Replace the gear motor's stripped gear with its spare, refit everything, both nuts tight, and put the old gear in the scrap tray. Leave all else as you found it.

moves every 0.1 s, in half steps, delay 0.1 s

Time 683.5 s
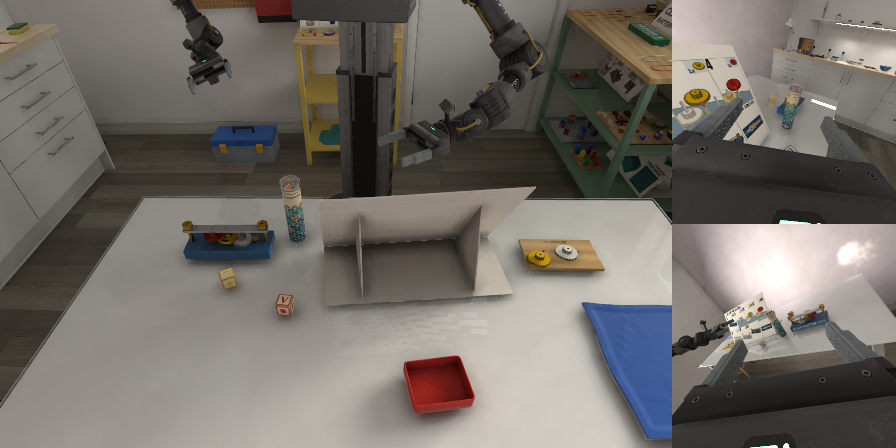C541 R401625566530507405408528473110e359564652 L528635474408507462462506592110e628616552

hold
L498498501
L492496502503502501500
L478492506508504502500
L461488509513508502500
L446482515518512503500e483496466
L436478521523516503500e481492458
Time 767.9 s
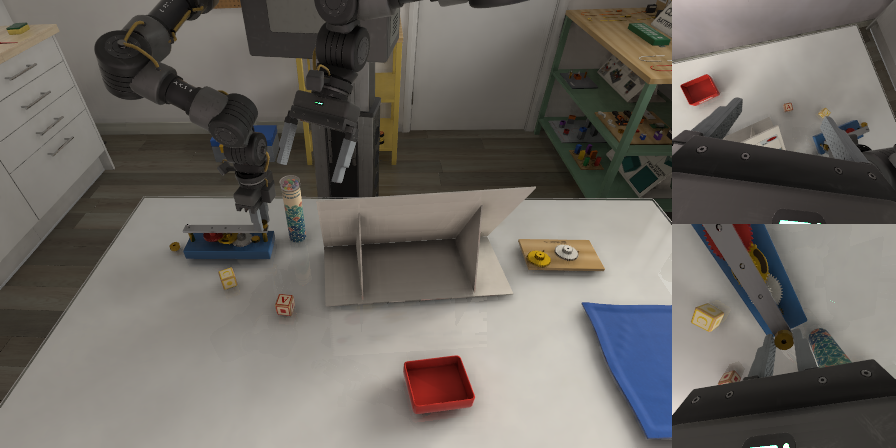C541 R449670450500600500530500595025e396572460 L485605409468581451416500555110e559530419

hold
R500500500500476500495
R500500500500434500500
R500498500500402500500e510474490
R500498500500392500500
R500498500500390500500
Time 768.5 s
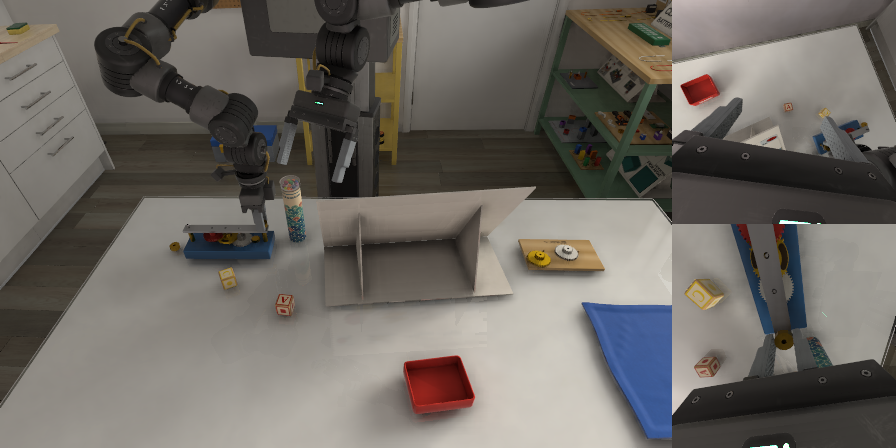C541 R449670450500600500491500600025e397570459 L485605409468581451416500555110e559530419

R501498502500390500500e515472489
R501498502500390500500
R501498502500390500500
R501498502500414500515
R501498502500454500509
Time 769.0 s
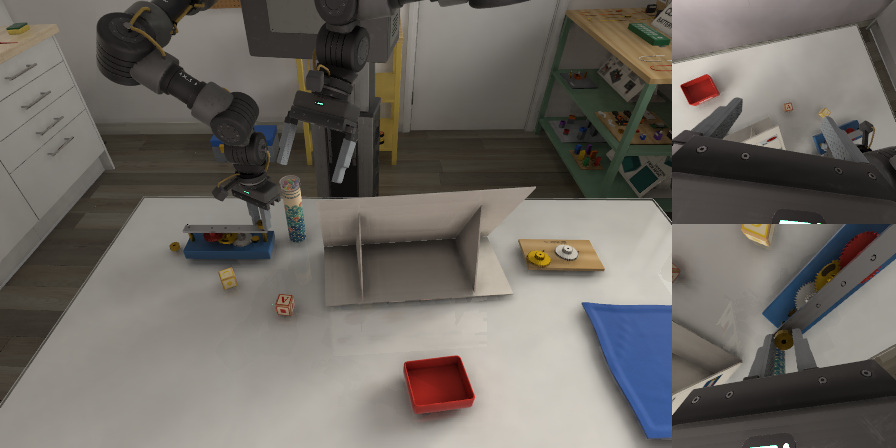C541 R449670450500600500412500548025e401563457 L485605409468581451416500555110e559530419

hold
hold
R499500498
hold
R500500500500524500500e498500501
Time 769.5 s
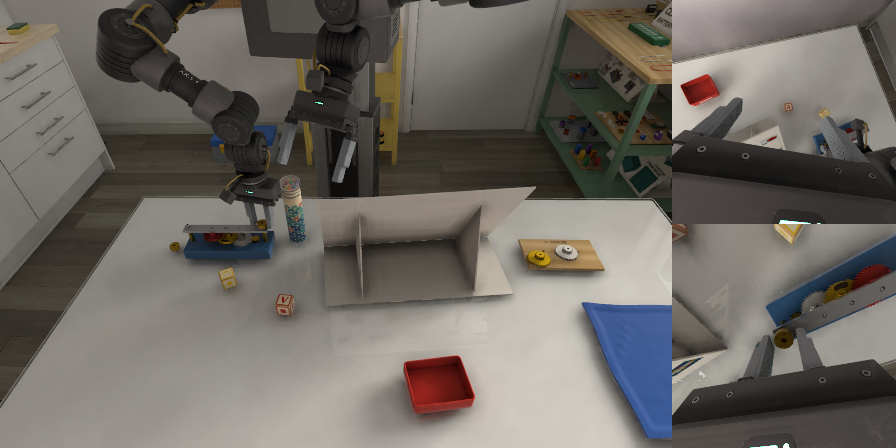C541 R449669450500600500404500530034e401562456 L485605409468581451416500555110e559530419

R500500500500566500500
R500500500500598500500
R498502501500608500500
R498500501500608500500e486520508
R498500501500610500500
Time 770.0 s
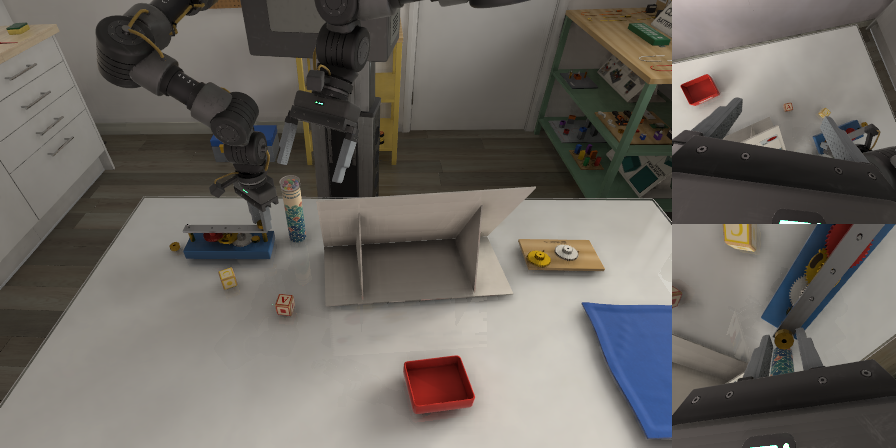C541 R449669450500600500437500578034e399566458 L485605409468581451416500555110e559530418

R500500500500610500500
R501500502500610500500
R501500502500586500500
R500500500500546500500
hold
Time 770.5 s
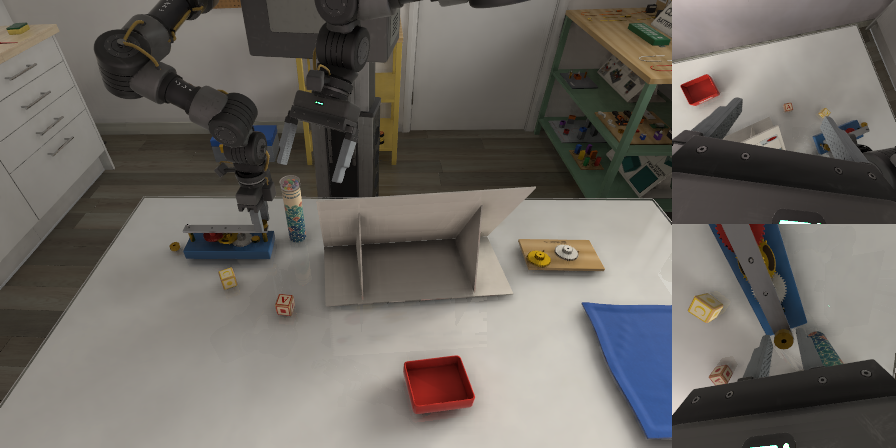C541 R449669450500600500524500597034e396572461 L485605409468581451416500555110e559530419

R500500500
R501500502501500502487
hold
hold
hold
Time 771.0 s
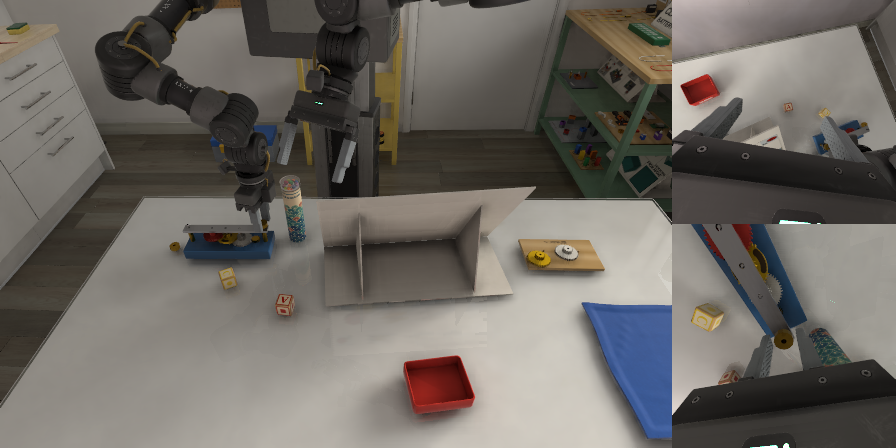C541 R449669450500600500530500595027e396573461 L485605409468581451416500555110e559530419

hold
hold
R500500500500476500496e502490496
R500500500500434500500
R500500500500402500500
R500500500500392500500e510472490
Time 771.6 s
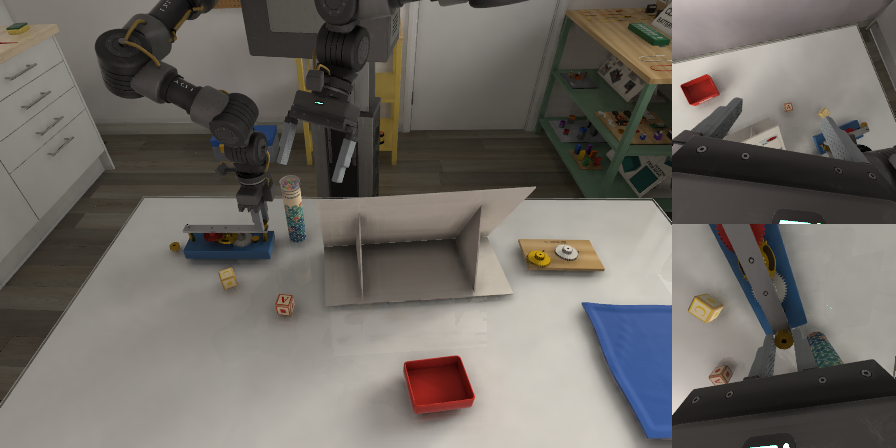C541 R449669450500600500510500599025e397571460 L485605409468581451416500555110e559530419

R500500500500390500500
R500500500500390500500
R500500500500390500500
R500500500500388500500e515468489
R500500500500412500514
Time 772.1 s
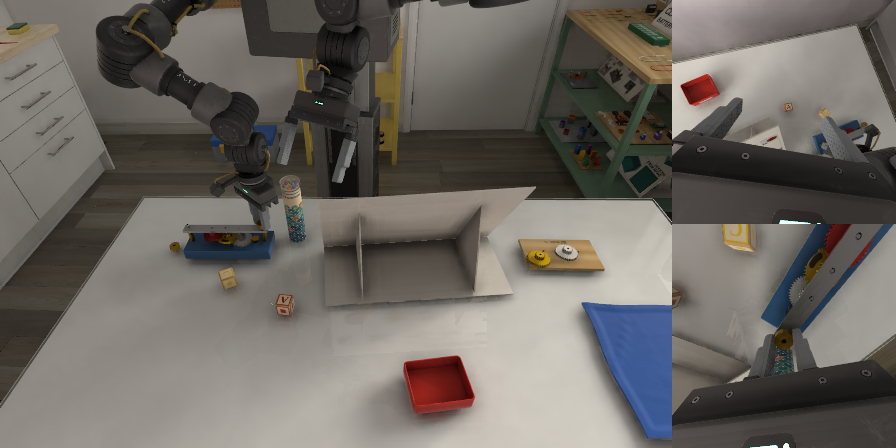C541 R449669450500600500424500565025e400565458 L485605409468581451416500555110e559530418

R500500500500456500509
hold
hold
hold
hold
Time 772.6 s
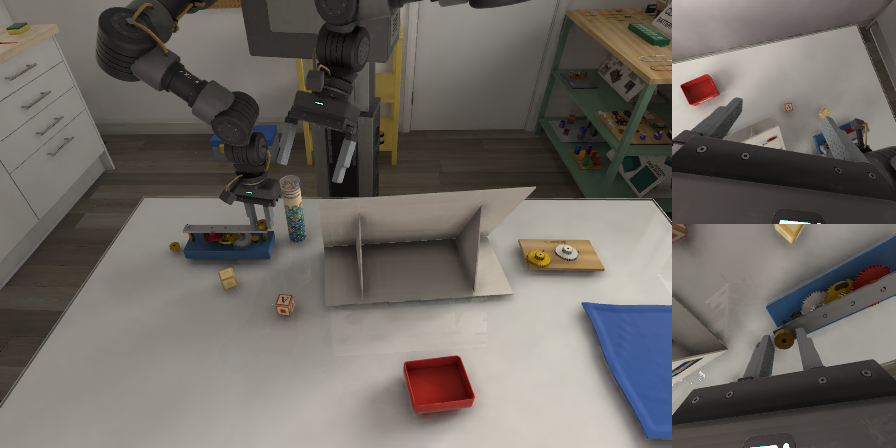C541 R449670450500600500404500530034e402561456 L485605409468581451416500555110e559530419

R500498500500524500500
R500500500500566500500
R500500500500598500500
R498500501500608500500e484522509
R498500501500608500500
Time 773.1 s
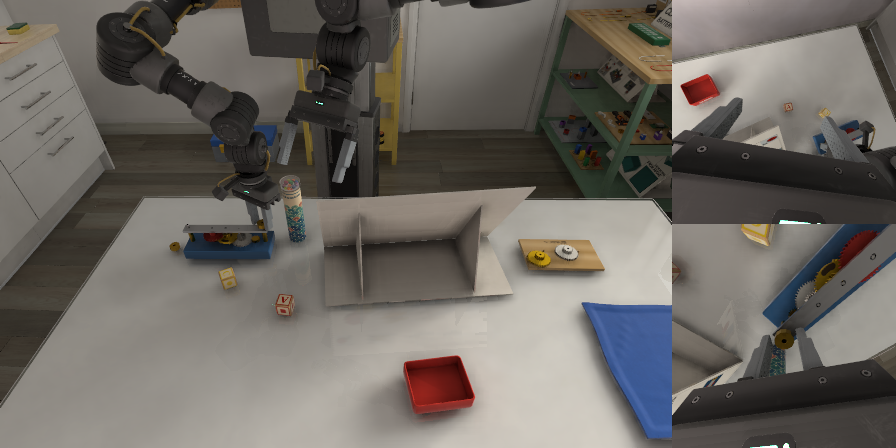C541 R449669450500600500424500564034e400564458 L485605409468581451416500555110e559530419

R500500500500610500500
R500500500500610500500
R500500500500610500500e493524508
R500500500500588500500
R501500502500546500500
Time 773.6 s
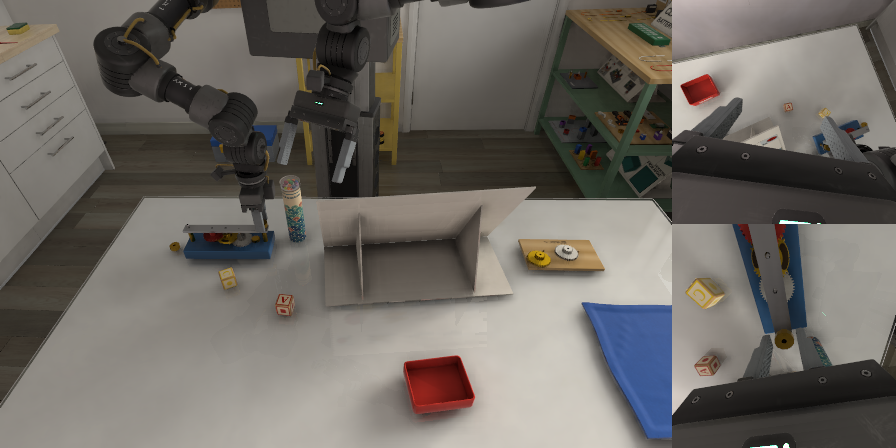C541 R449669450500600500510500599034e396571460 L485605409468581451416500555110e559530419

hold
R500500500
R500500500500498500487
hold
hold
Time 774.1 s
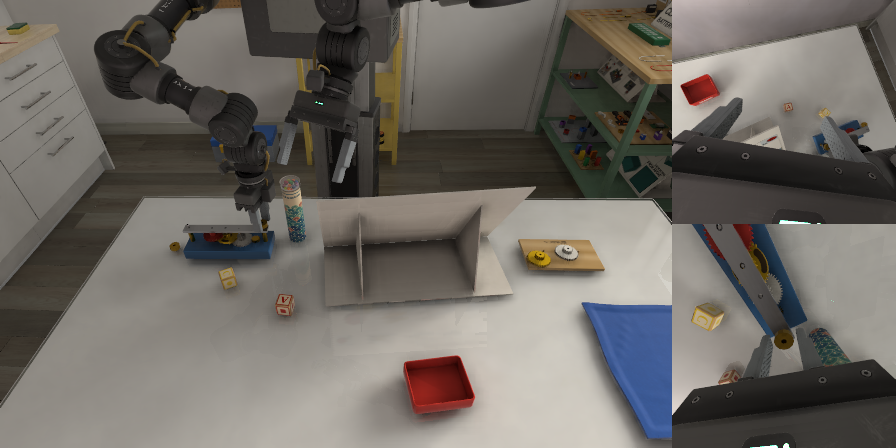C541 R449669450500600500530500595034e396572461 L485605409468581451416500555110e559530419

hold
hold
hold
R500500500500478500500
R500500500500436500500
R500500500500404500500
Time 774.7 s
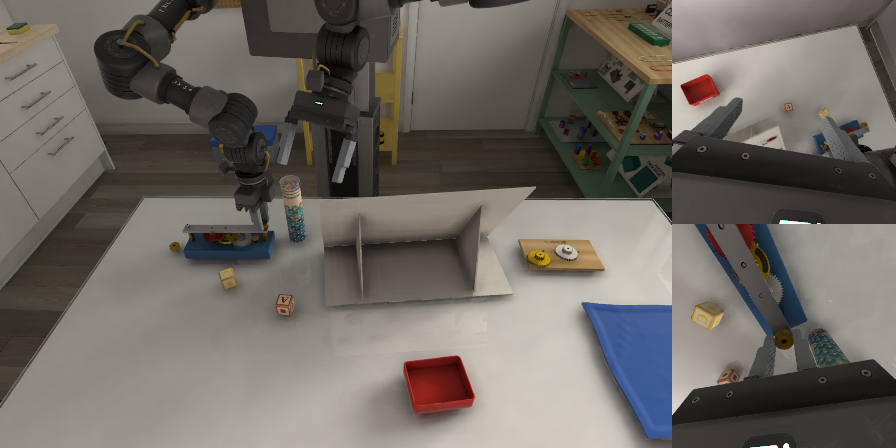C541 R449669450500600500525500597025e396572460 L485605409468581451416500555110e559530419

R500500500500390500500e514470488
R500500500500388500500
R500498500498390501500
R500498500498390501500
R500498500500390500500e517472490
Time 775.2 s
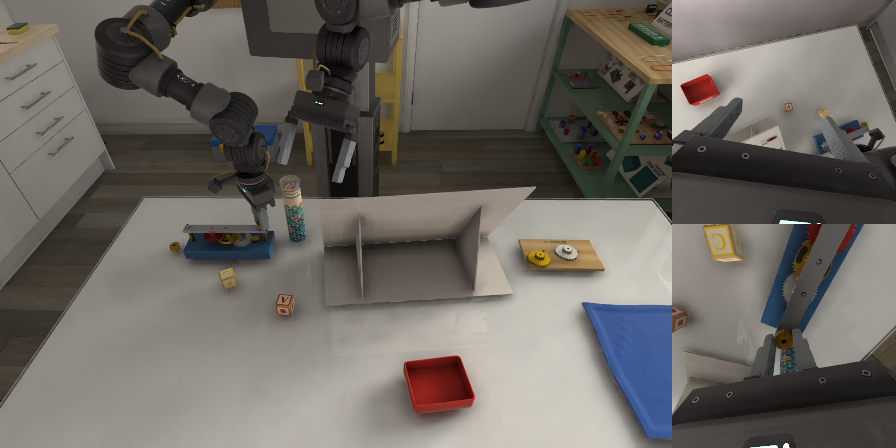C541 R449669450500600500437500578025e399565458 L485605409468581451416500555110e559530419

R500498500500412500514
R500498500500454500509
hold
hold
R498500501500524500500
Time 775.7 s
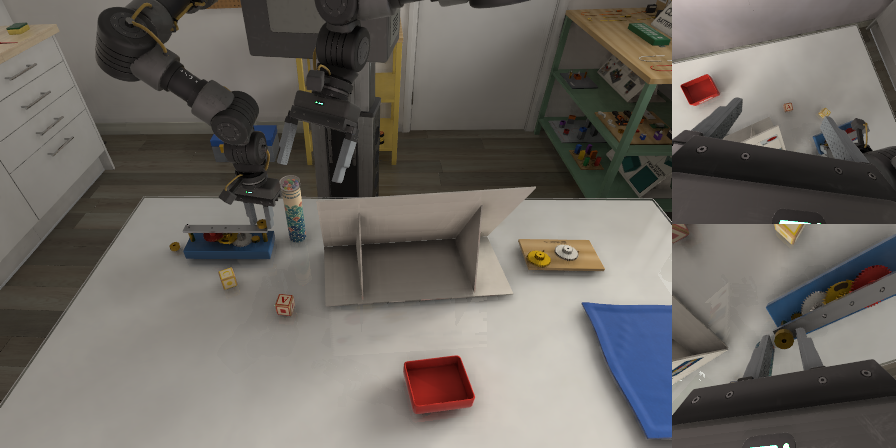C541 R449669450500600500404500529034e401561456 L485605409468581451416500555110e559530419

R500500500500566500500
R500500500500598500500e486522508
R498502501500608500500
R500500500500610500500
R501500502500610500500
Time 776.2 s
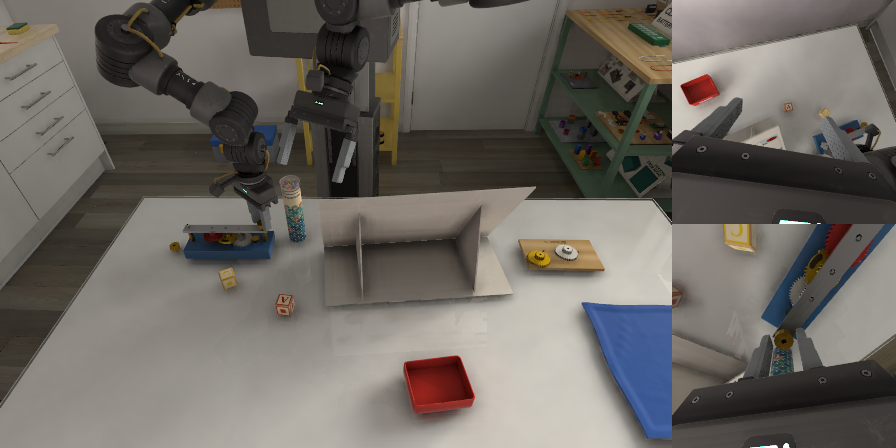C541 R449669450500600500437500578034e399565458 L485605409468581451416500555110e559530419

R500500500501610502500e495524507
R501502502501610502500
R500500500500586500500
R500500500500546500500
hold
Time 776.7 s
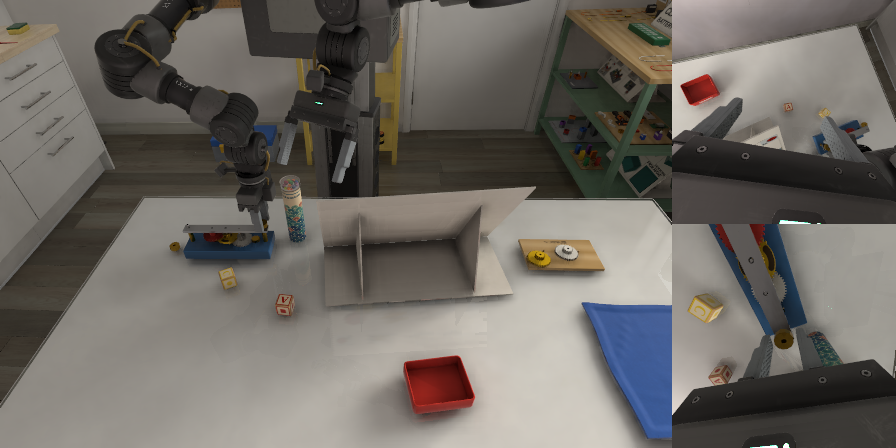C541 R449669450500600500524500597034e396572461 L485605409468581451416500555110e559530419

hold
hold
hold
R498502501500500500488
hold
hold
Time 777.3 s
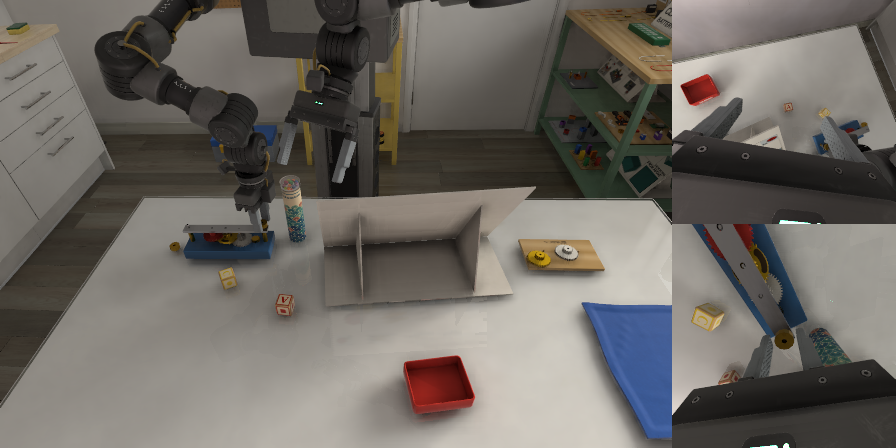C541 R449670450500600500530500595031e396573461 L485605409468581451416500555110e559530419

hold
R500500500500492500500
R500500500500456500496e506486494
R500500500500416500500
R500500500500394500500
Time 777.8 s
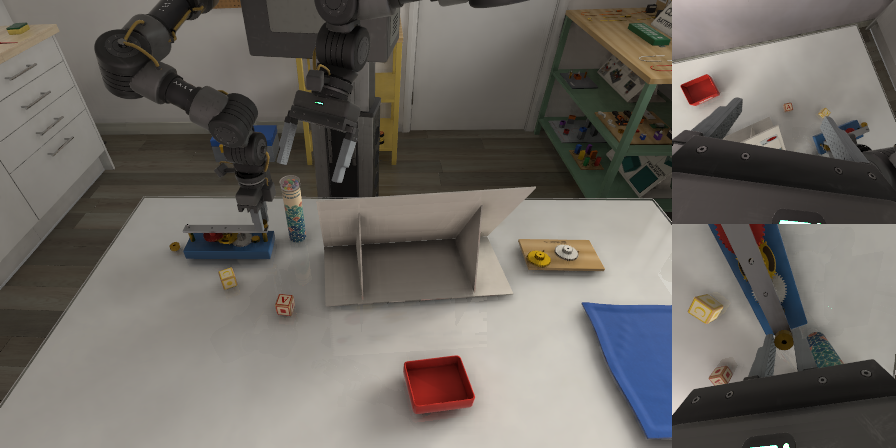C541 R449670450500600500510500599025e396572460 L485605409468581451416500555110e559530419

R500500500500390500500e512472489
R501500502500390500500
R501500502500390500500
R501500502500390500500
R501500502500396500514e516474491
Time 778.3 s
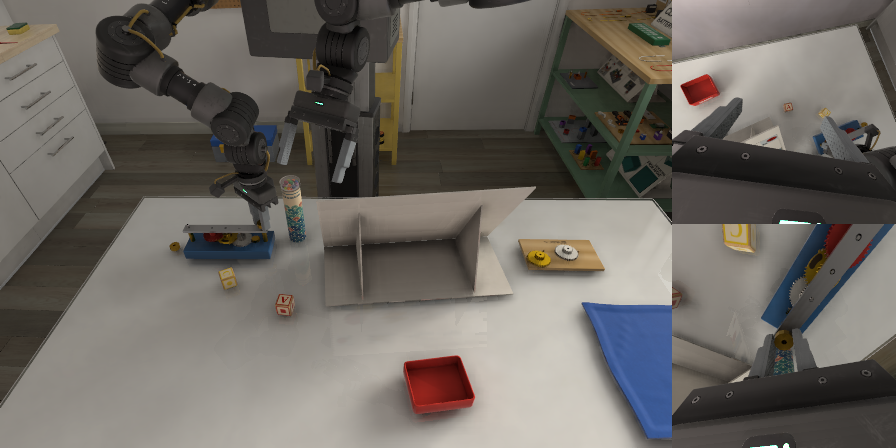C541 R449670450500600500424500565025e399565458 L485605409468581451416500555110e559530419

R499500503500432500509
hold
hold
R501498497500506500500
R501498497500538500500
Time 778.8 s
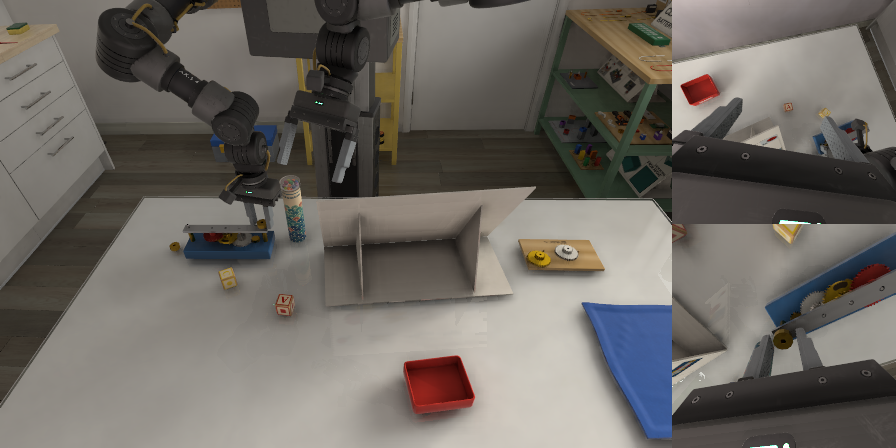C541 R449670451500600500405500530034e401562456 L485605409468581451416500555110e559530419

R500500500500574500500
R498500501500594500500e486522508
R500500500500598500500
R500500500500598500500
R501500502500592500500e491520508
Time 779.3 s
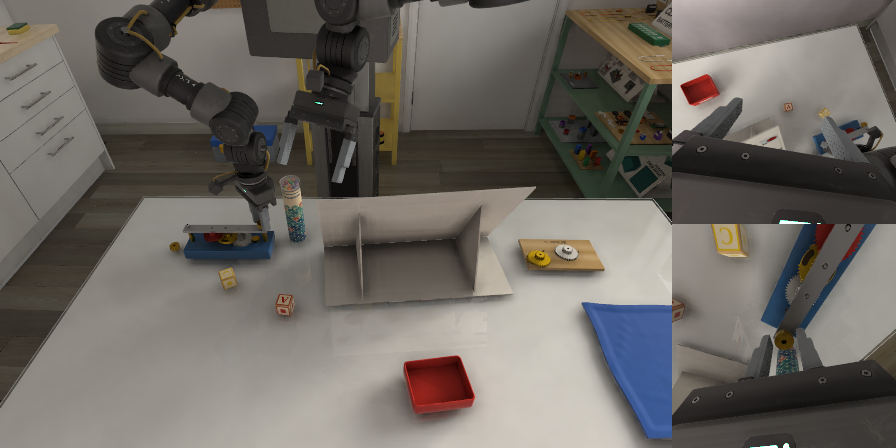C541 R449669450500600500446500584034e399566458 L485605409468581451416500555110e559530419

R500500500500558500500
R500500500500522500500
hold
R500500500500500500488
hold
